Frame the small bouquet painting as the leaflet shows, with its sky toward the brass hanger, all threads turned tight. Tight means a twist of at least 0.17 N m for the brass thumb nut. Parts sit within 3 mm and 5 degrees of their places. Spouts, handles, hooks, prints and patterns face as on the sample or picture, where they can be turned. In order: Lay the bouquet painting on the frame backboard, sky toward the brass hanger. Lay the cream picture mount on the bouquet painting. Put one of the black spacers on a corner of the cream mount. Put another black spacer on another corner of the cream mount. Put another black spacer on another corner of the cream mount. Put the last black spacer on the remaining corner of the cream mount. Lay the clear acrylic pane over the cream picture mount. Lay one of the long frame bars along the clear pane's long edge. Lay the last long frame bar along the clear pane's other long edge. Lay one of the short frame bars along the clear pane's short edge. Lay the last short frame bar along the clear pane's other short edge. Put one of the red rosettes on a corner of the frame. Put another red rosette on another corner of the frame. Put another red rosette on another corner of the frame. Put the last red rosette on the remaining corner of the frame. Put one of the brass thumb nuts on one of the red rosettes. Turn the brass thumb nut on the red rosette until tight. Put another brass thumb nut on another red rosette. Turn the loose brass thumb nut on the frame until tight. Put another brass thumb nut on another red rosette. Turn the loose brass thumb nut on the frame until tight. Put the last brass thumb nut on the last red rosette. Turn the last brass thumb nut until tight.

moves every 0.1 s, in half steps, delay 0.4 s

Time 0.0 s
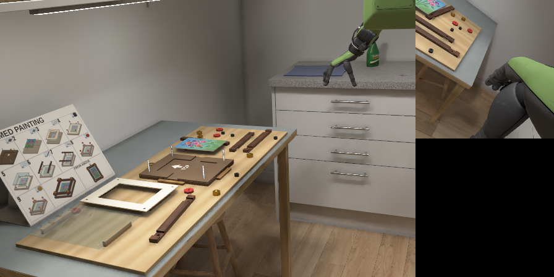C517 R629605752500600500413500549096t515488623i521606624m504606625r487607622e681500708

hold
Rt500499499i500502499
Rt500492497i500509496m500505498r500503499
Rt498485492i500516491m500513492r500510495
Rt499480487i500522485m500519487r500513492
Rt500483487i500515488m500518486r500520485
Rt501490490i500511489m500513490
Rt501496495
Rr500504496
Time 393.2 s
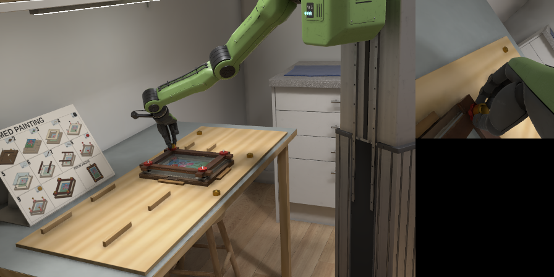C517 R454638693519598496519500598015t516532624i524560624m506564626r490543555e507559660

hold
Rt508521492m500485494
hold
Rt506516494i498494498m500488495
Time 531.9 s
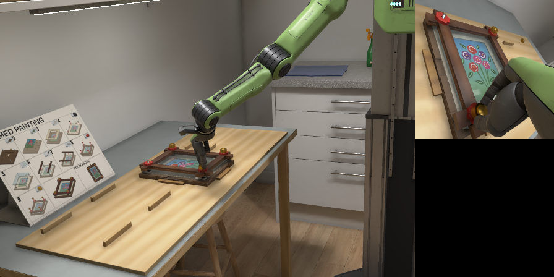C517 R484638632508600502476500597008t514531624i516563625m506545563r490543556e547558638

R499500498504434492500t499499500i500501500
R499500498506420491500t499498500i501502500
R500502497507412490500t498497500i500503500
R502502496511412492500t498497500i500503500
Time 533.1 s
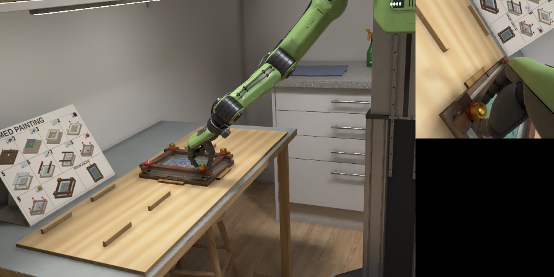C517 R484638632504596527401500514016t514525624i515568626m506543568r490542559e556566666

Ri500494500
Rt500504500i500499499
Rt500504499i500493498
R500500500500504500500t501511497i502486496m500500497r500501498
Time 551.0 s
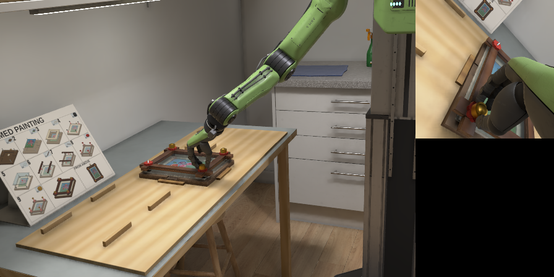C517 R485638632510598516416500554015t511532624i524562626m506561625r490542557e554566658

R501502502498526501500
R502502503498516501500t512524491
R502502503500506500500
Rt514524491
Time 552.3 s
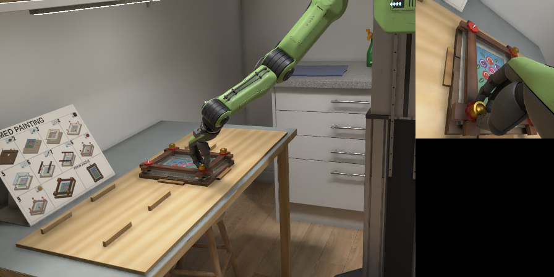C517 R486638633511599508443500582011t513533624i523563626m505555623r490543556e552564649

R493498498498526504500
R493498498498526504500
R492500499496524505500t515523491m500496497
R492498499498516504500t506522492i496486495
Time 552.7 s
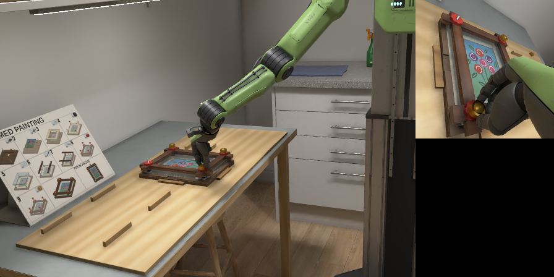C517 R486638633510599505461499592009t511534623i523562626m505553622r490543556e550562643

hold
hold
Rt510521493i497485495m500497500
Rt510520493
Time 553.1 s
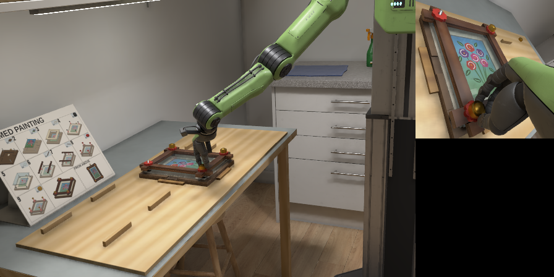C517 R486638633508600503476499597007t509535623i525562626m505552621r490543556e548559638

R493500500498498501500t510511496i498490497m501502501r500500502
R493500500498494501500t509494501i499501499m501512503r500498506
R494502499500484500500t507483503i499508499m501517503r500498508
R493502498500472497500t508482503i499509499m500518503r500500507
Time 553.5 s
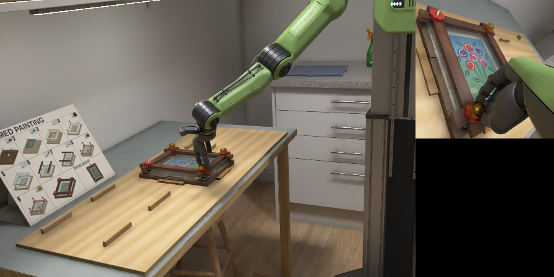C517 R486638633508600503476499597000t506541621i525561626m505551621r490543556e547559638

R494500495501458494500t510483503i499509500m500510501r500499505
R495498496502448493500t508490502i500503501m500504501
R498500497504444495500t502498501
R500500497504442495500t499502500
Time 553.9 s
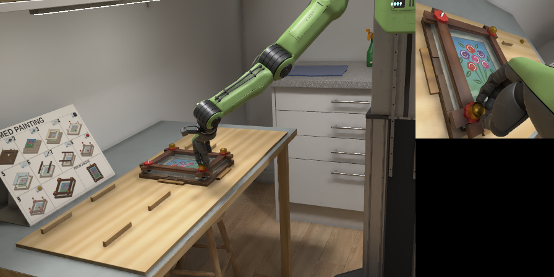C517 R485638633509600504466499594024t510528623i524567625m506566625r490541563e549561641

R499500496504442495500
R496500495506444495500
R499500496506444495500
R502502496508448497500t500501500
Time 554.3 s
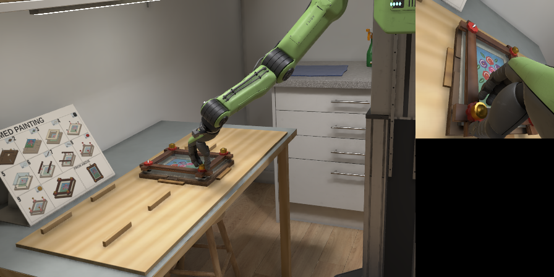C517 R485638632511599510432500573035t516521625i524571626m506571625r490540566e553565652

R500500497506468498500
R499500498502490499500
hold
hold
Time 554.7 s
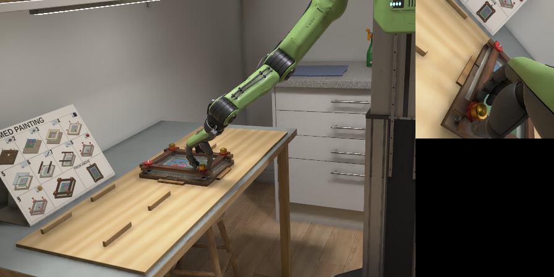C517 R484638632508598520408500539033t515523625i524570626m506571625r490540566e555566662

Rt500505500i500494500m500495500
hold
Rt500505500i500493500m500494500
Rt500505500i500493500m500494500
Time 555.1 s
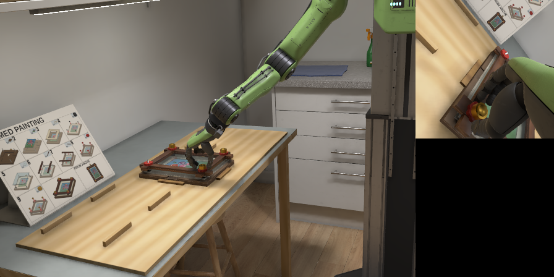C517 R484638632508598521406500535032t515523625i524570626m506571625r490540566e555566662

Rt500505500i500493500m500494500
Rt499500500i500498500m500494500
Ri499499499m500494500
Rt500508498i499493498m500497499
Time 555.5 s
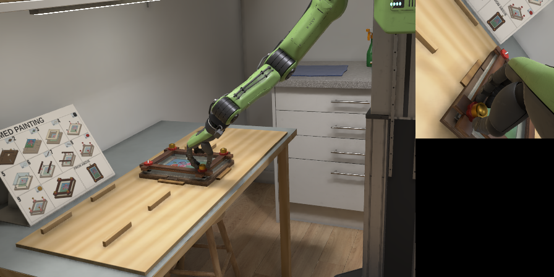C517 R484638632508598521406500535021t515528625i524564626m506564626r490540566e555566662

Rt502518495i498488497m499494497r500500498
Rt503527491i498485495m499491494r500500497
Rt503527490i497485494m499490494
Rt503527490i497484494r500500497
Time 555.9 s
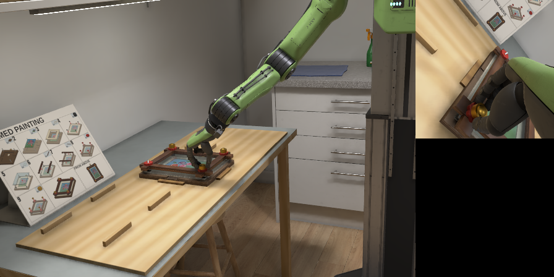C517 R484638632507598521406500535018t515528625i524562626m506560626r490540566e555566662

Rr500500497
hold
Rr500500497
hold
Rr500501497
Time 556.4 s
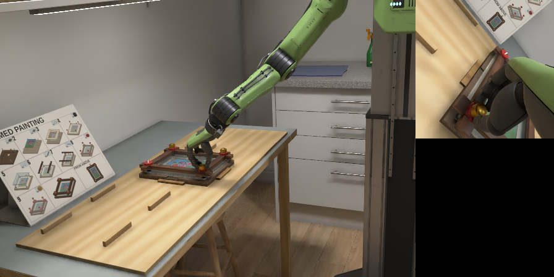C517 R484638632507598521406500535015t515530625i524561626m505559625r490540562e555566662

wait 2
R501500502498510501500r500501499
R501500502496522501500
R501500502496526501500
R501500502496526501500m500490496r500501499
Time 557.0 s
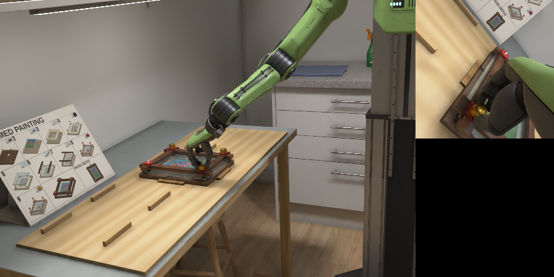C517 R484638632507598521406500535015t515530625i524561626m505559625r490541558e555566662

R501500502497526502500
R502502503497526502500
R502502503498526501500t508526491m500489495r500501499
R504502502498528501500
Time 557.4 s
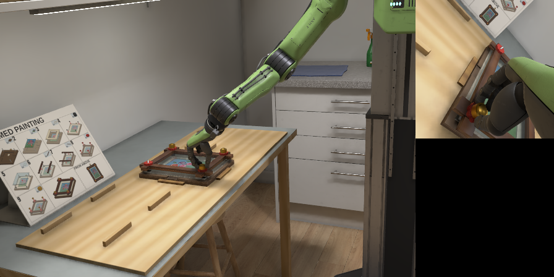C517 R484638632509598517412500548015t513530624i524561626m505560625r490542557e554566659

R505502504498528501500
R504502502498526501500t511526491
R504502502500516500500
R503500500500506500500t512526490i496484494
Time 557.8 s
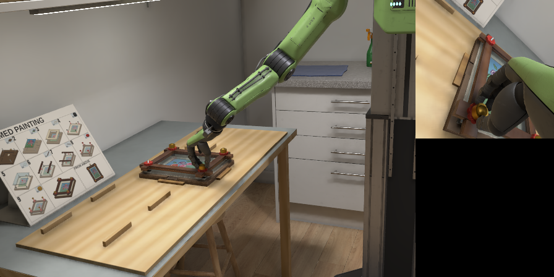C517 R484638632510599512423500564015t510530624i525560626m506560625r490543556e553565655

hold
R502502499t513526490
R502500499499502498500
R502500499499510498500
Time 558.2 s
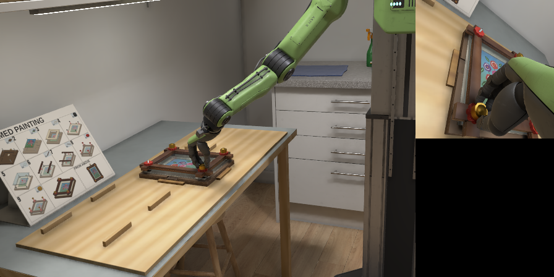C517 R484638632510599510433499574014t510531624i525560626m506559625r490543555e553565652

R499502498499520498500t514526490
R499502498499524498500
R500502500498524501500
R500502500498524501500t516526490i495483494
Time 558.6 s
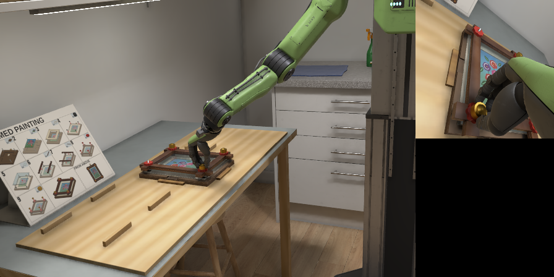C517 R485638633510599509435499576013t511531624i526560626m506558625r490543555e552565652

R499500498498524501500t518527490
R500500500498524501500
R500502500498524501500
R503502500498524501500
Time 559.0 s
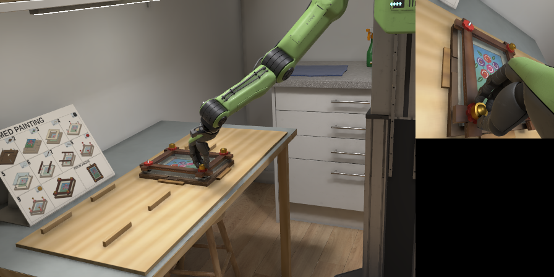C517 R485638632510599506448500586013t509531624i526560626m506558625r490543555e551563646

R502502503500522503500
R502502503500516503500
hold
hold
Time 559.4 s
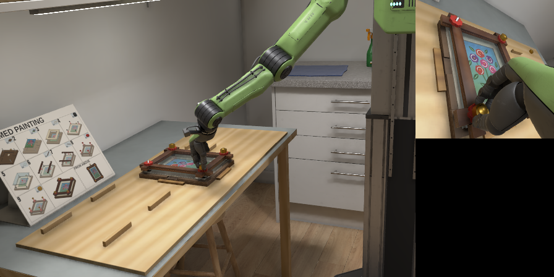C517 R484638632509600503463500593015t516530625i525560626m506560625r490543555e549561641

Rt500522491m499487495
Rt489511495i498491496m500491496
R506498491t492504498i499493496m500495497r500500501
Rt491494502i500501499m500503500r500498504
